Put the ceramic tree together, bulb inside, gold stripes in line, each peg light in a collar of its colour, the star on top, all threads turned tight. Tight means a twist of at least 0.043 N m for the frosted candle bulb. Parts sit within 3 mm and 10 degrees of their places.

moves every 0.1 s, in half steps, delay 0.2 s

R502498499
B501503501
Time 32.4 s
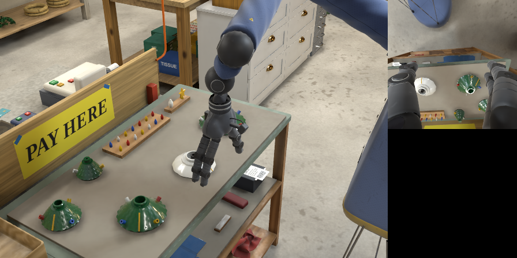C532 R515699520499600500435500424152t500408677i515590678m485590678e570582611

B504511503
B509522506
B513532509
B516541513
R497500495 B519549515
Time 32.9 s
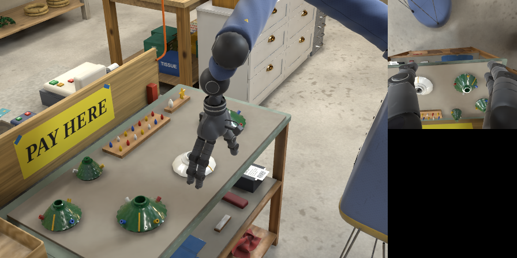C532 R508698514499600500436499423152t500408677i515590678m485590678e560582605

B521556516
B523560518
B524562519
B524562519
B523560518
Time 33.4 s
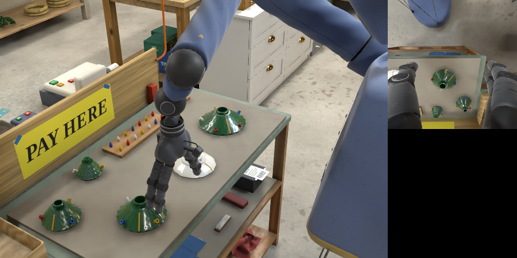C532 R476699485499600500442500419152t500408677i515590678m485590678e526582583

B521556516
B519550514
B516541512
B512532510
B508522507
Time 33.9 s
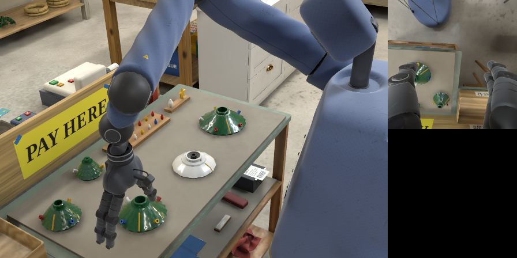C532 R453699463500600500446500416152t500408677i515590678m485590678e495582560

B505511504
hold
hold
hold
hold
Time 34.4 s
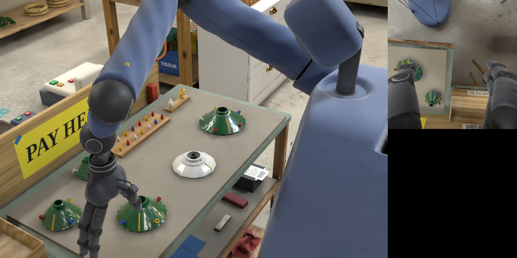C532 R449698458499600500447500415152t500408677i515590678m485590678e489582555

hold
R499494498
R502486499e499490503
R502474499e499478503
R502464499e499468503
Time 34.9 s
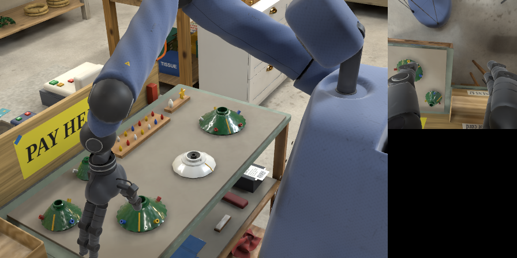C532 R448697458500600500447500415152t500408677i515590678m485590678e489581555

R504458499e499464503
R501448497e501456502
R501446497e501454502
R501448497e501456502
R502454499e501460502
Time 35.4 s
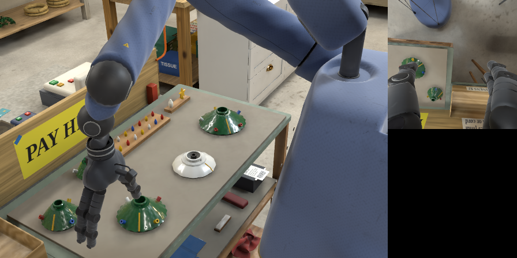C532 R449684458499600500447500415152t500408677i515590678m485590678e489570555

R502460499e499464503
R502460499e499462503
R501456497e498460501
R503454497e498460501
R503458497e498462501
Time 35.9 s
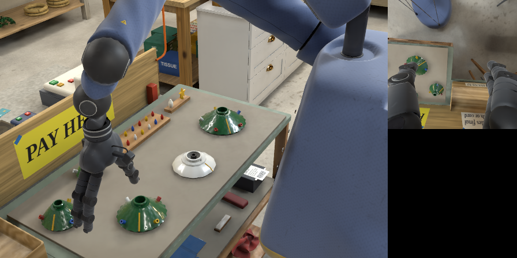C532 R449674458499600500447500415152t500408677i515590678m485590678e489558555

R501458497e499462503
R502456499e499460503
R502456499e499460503
R502454499e499460503
R501454497e499460503
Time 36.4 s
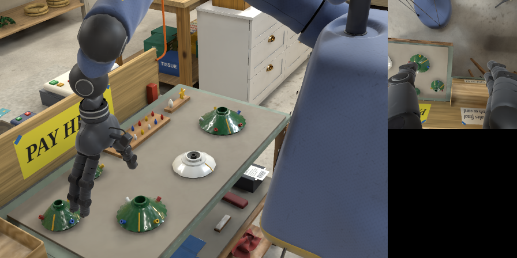C532 R449662458499600500447500415152t500408677i515590678m485590678e489547555

R501456497e498460501
R501456497e498460501
R501456497e499460503
R502460499e499462503
R504470499e496468501
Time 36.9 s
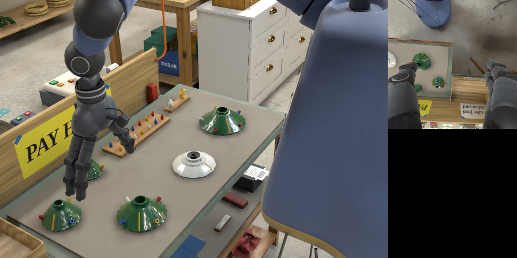C532 R448651458499600500447500415152t500408677i515590678m485590678e489535555

R503480497e496480501
hold
hold
hold
R502496499
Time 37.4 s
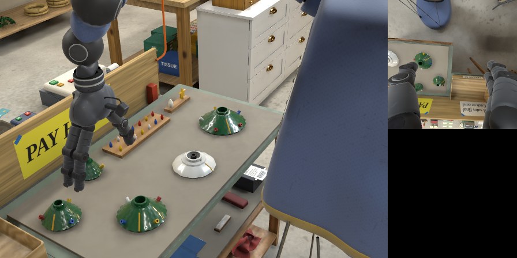C532 R449647458500600500447500415152t500408677i515590678m485590678e489530555

hold
E497501
E479506
E449514
E421522
E408526
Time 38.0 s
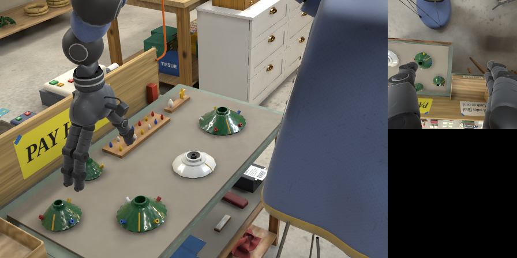C532 R449647458499600500447500415152t500408677i515590678m485590678e489530555

E419523
E448515
hold
hold
hold
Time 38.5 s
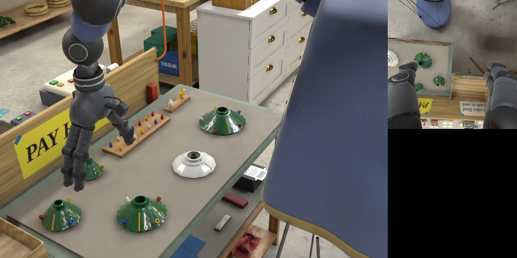C532 R449647458499600500447500415152t500408677i515590678m485590678e489530555

hold
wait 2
R506506525500498500500t500505500i500495500m500495500
R509516556t500512500i500488500m500488500
R513528587500496500500t500511500i500489500m500489500
R515536609500494500500t500510499i500490499m500490499e527516593
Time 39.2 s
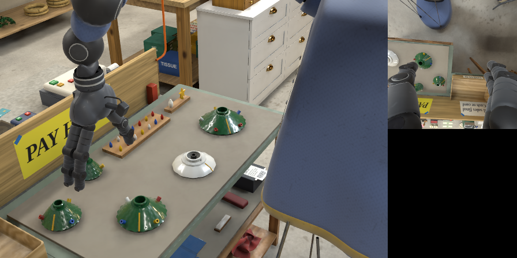C532 R449648463499600500448500415147t500414677i515584679m485584679e490531561

R516538619500492500500t500507499i500489499m500489499e536516598
R516536621500492500500t500506500i500489500m500489500e540518600
R516538619501494499500t500506500i500488500m500488500e541522596
R513538616501494499500t500507500i500487500m500487500e544522593
R510538616501492499500t500508500i500488500m500488500e547526590
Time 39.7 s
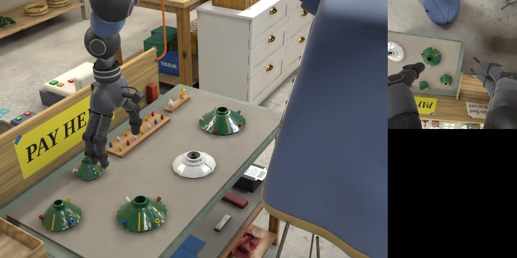C532 R453659495499600499454499411117t500427677i515566678m485566678e500536587

R510538616501492501500t500508500i500488500m500488500e551524585
R512540617501494501500t500508500i500488500m500488500e554524583
R512538617503494500500t500509500i500488500m500488500e554528580
R509538617501492499500t500510500i500488500m500488500e556528577
R507540616501492499500t500510500i500488500m500488500e556524568
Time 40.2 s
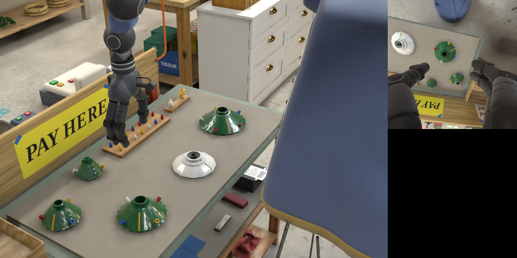C532 R455669524499600499459499409089t500438677i515549678m485549678e514542610

R508538616501494501500t500510500i500488500m500488500e558526564
R508540616501494501500t500511500i500488500m500488500e559528563
R510540616501492501500t500512500i500488500m500488500e558530558
R510540616503492500500t500512500i500495500m500495500e556530554
R508540616503492500500t500512500i500495500m500495500e553530549
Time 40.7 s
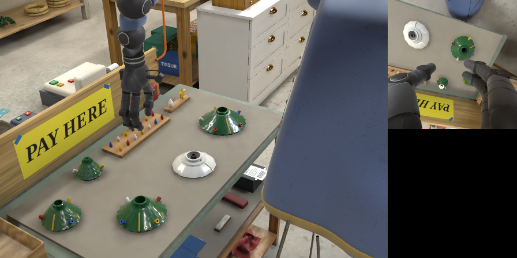C532 R457680557500600499466499406055t500454677i515532678m485532678e530549627

R508540616501492501500t500512500e552532544
R509540617501492501500t500502499e552528542
R509540617501492501500t500510497i500490498m500490498e549526536
R510540616501492501500t500503500i500499500m500499500e546530533
R509540617503492500500t500512498i500493498m500493498e550560543
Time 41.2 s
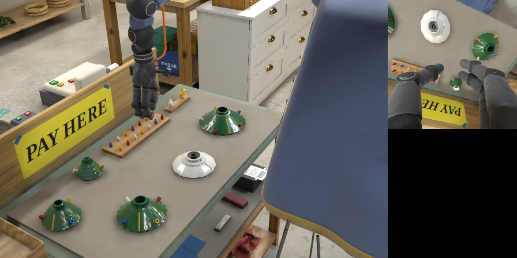C532 R459692590500600499473499404034t500468676i515525678m485525678e544556639

R509540617503492500500t500499502i500504501m500504501e549562542
R509540617501492501500t500500501e542552532
R509538614501492501500e540560530
R512540614503494500500e537562528
R510538619503494500500e523542517
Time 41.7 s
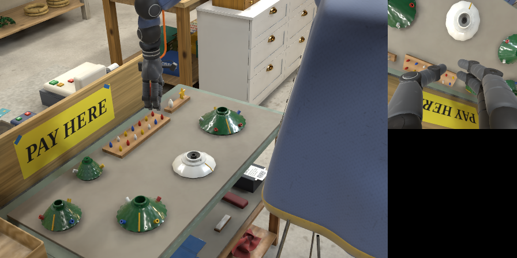C532 R461703623500600499481499402026t500474676i515523678m485523678e557570649

R509536617501494501500e514536511
R509536617501494501500e521552515
R510538616501492501500
R509538617503492500500e500552506
R508538619504494501500e494556503
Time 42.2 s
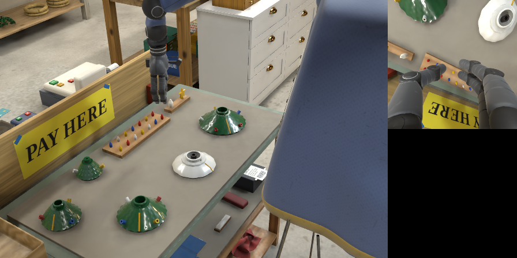C532 R464715655500600499487499401027t500474676i515524678m485524678e563582653

R509538617504494501500e489554500
R509538617501494501500e473548493
R506540612501494501500e459548488
R504540602e453556485
R501538571504496501500e462562485
